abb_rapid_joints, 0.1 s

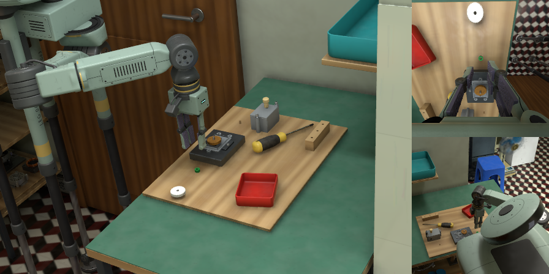R joints 75 105 -80 119 -72 92 136, 626 -96 104, 0 0 -100, -100 2 0, 29. Torso joints 610. Base. Camera 1503 -1283 1008, -49 70 -52, 85 52 -11
MoveAbsJ [75.3,104.9,-79.5,118.7,-72.1,91.5,136.0], vmax, fine, tool0;
g_MoveTo 29.1;
Set_torso [610.4];
Set_base [0.0,0.0,0.0];

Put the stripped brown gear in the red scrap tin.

MoveAbsJ [71.1,106.8,-78.8,119.2,-70.0,91.2,141.0], vmax, fine, tool0;
g_MoveTo 51.8;
Set_base [0.0,-0.1,0.0];
